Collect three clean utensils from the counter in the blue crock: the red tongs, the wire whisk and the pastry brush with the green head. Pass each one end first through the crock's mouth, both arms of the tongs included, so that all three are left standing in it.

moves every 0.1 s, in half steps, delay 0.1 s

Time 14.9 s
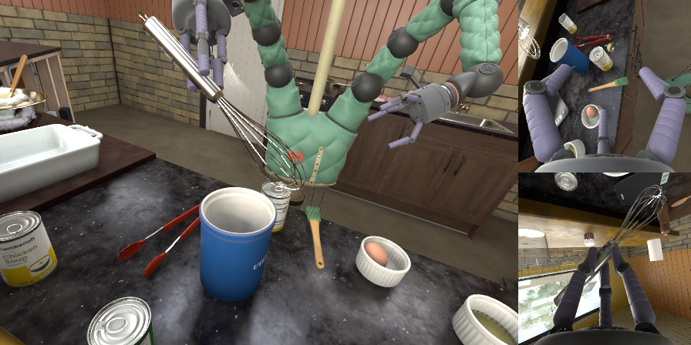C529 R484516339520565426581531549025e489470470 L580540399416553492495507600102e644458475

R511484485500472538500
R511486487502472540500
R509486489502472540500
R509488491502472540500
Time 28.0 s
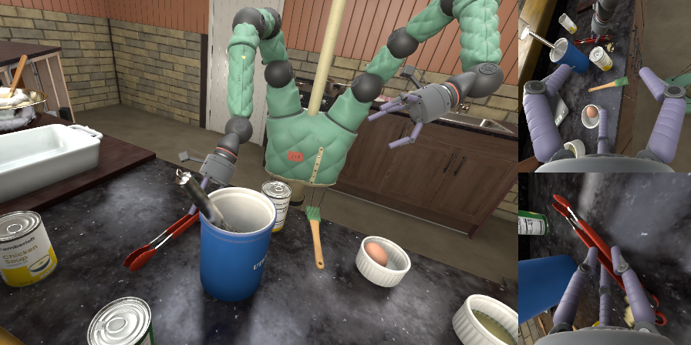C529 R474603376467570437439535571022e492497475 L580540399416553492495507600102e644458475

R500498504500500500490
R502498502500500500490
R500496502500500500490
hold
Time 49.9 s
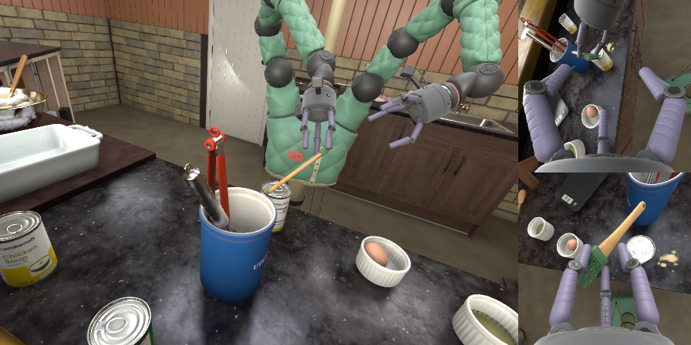C529 R541553386496565424402484492045e511469499 L580540399416553493495507600102e644458474

R468444485497532466500
R468446481495532466500
R468448481495532466500
R468448479494532464500
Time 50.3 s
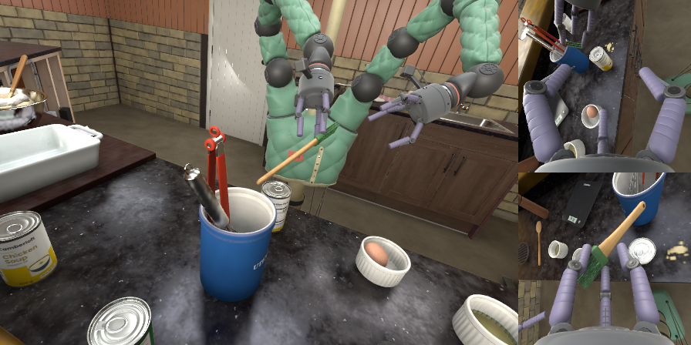C529 R535543382495564424401508513045e508466502 L580540399416553492495507600102e644458474

R466450477496532464500
R463450475496532464500
R463452473497532466500
R461454472497532466500
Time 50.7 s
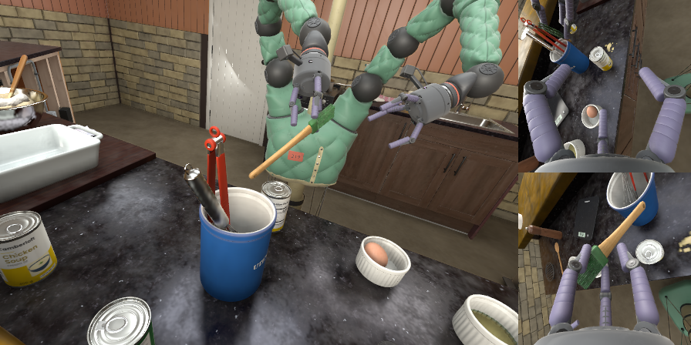C529 R529535377494564423409528531045e506464502 L580540399416553492495507600102e644458475

R461458472497532466500
R461460470497534466500
R461460468495534466500
R463464467494534464500
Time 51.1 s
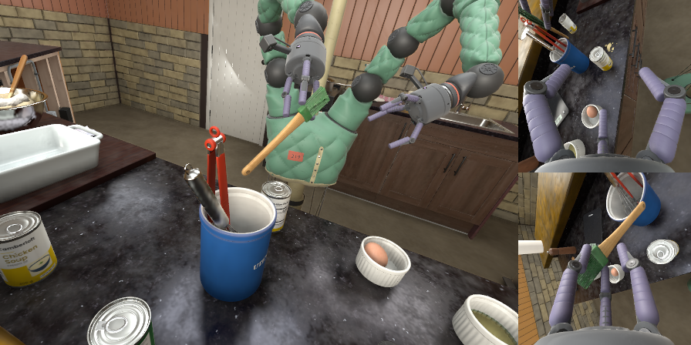C529 R523529372492564424424546547045e505463499 L580540399416553492495507600102e644458475

R460466466494532464500
R460470466497532466500
R460472466497532466500
R462474466497534466500
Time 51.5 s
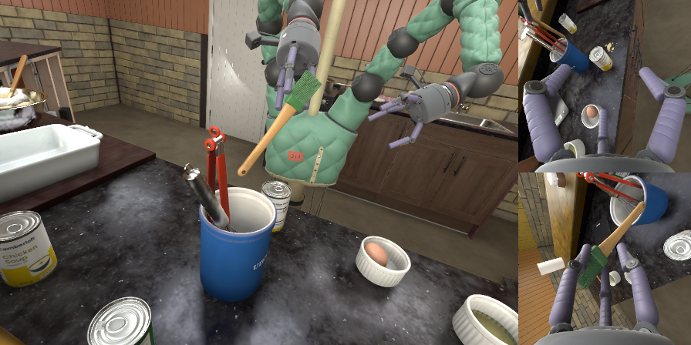C529 R516524365490564424445560558045e504463495 L580540399416553492495507600102e644458475

R464478465495534466500
R467482467495534466500
R467486469495534466500
R469486471495534466500
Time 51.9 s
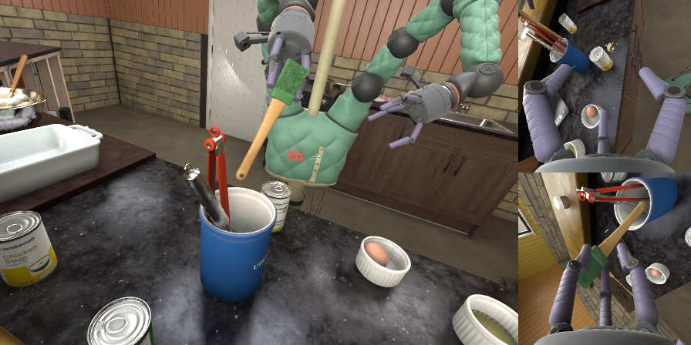C529 R510521359488565425471570565045e504465490 L580540399416553492495507600102e644458475

R469492471495534468500
R471496471495532468500
R474502476498526476500
R480506482498518484500
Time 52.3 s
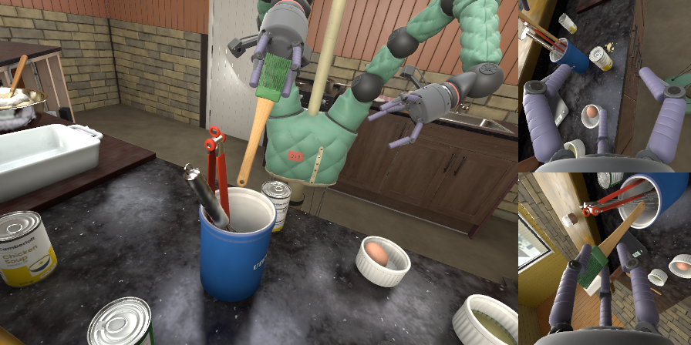C529 R506521354486565425495575566045e504467487 L580540399416553492495507600102e644458475

R487504491
R494502499498504496500
hold
hold
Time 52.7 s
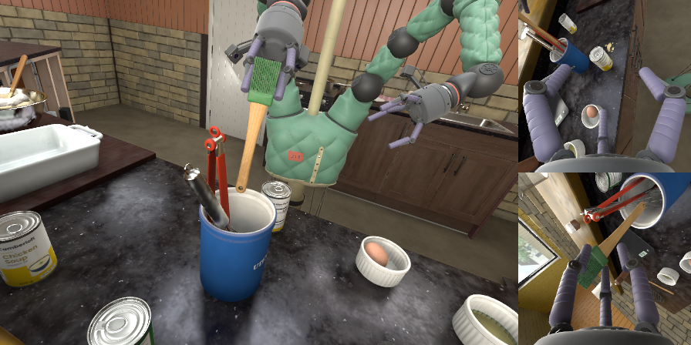C529 R504522352485565426503575566045e504468484 L580540399416553492495507600102e644458475

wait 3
R500496502
hold
hold
R500496504
hold
R500496504
hold
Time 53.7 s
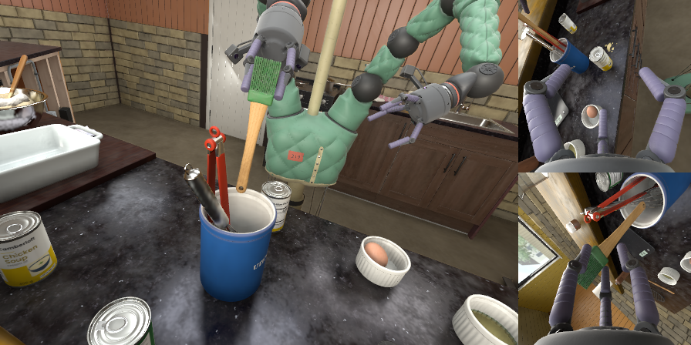C529 R504522352485565426503575566045e504468484 L580540399416553492495507600102e644458475

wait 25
R498516504
R498538504
R497568506e501532490
R497588506e501540488
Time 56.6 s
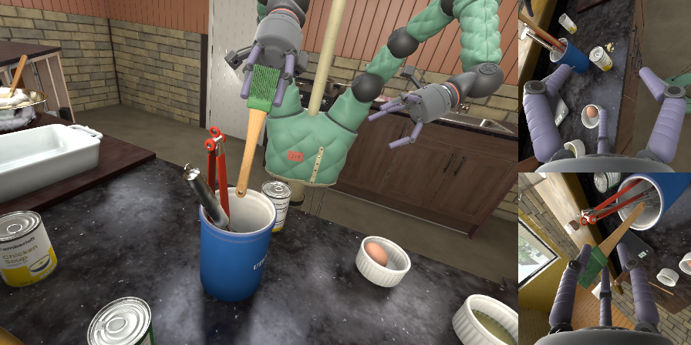C529 R504528352485565426503575566045e504470484 L580540399416553492495507600102e644458475

R495604509e500548484
R495614509e500552482
R495616509e502560484
R495610509
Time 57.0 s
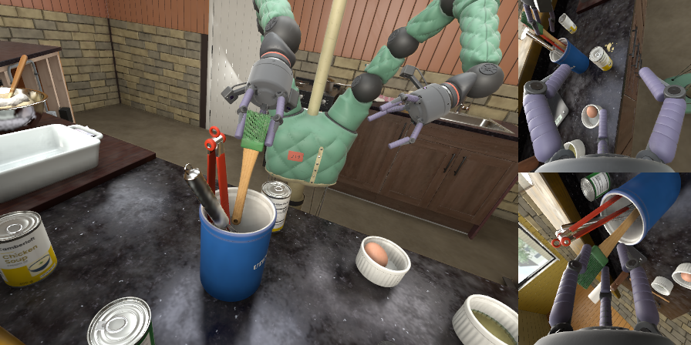C529 R503544353485565426503575566045e504476482 L580540399416553492495507600102e644458475

R495600509
R495584509500500500500
R497564508
R499544506500500500512
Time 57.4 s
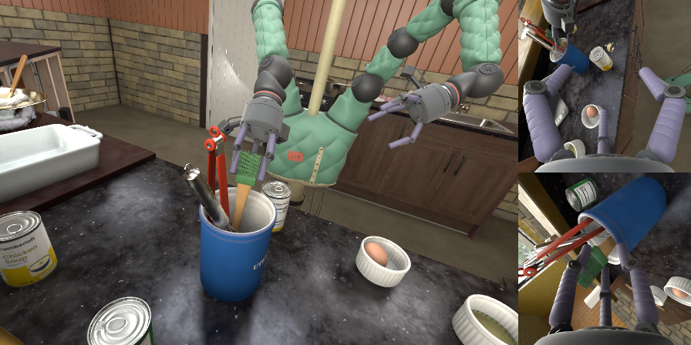C529 R502562354485565426503575566045e505488480 L580540399416553492495507600102e644458475

R498522504
R498508504
hold
hold
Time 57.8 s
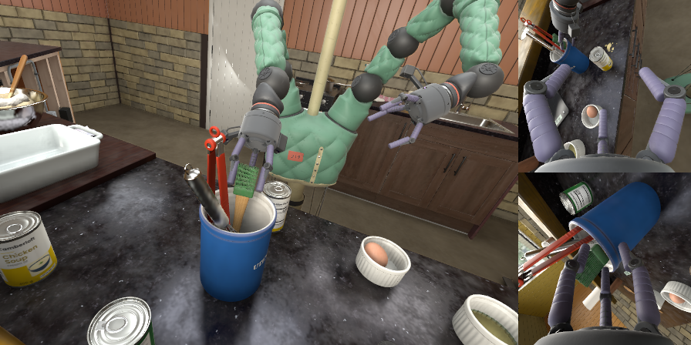C529 R502566354485565426503575566057e505490480 L580540399416553492495507600102e644458475

hold
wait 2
R501488514
R505478530
R509462549
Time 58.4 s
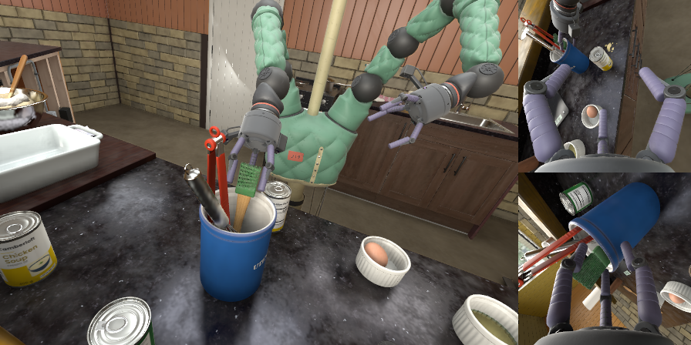C529 R502565355485565426503575566057e505489481 L580541399416553493495507600102e644458475

R510450563
R507448572
R503452574
R494460581
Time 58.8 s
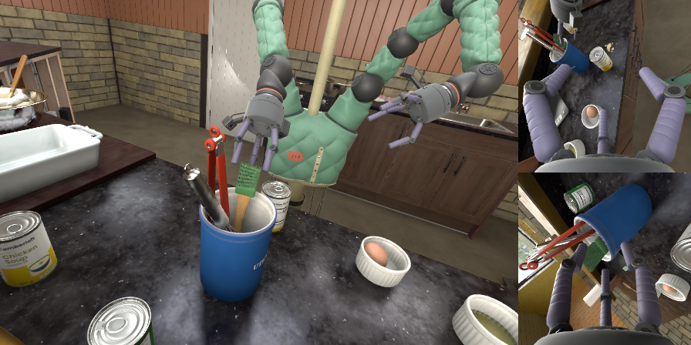C529 R504557365485565425503576565057e505482492 L580540399416553493495507600102e644458475

R485464588
R479468594
R479472594
R486478582
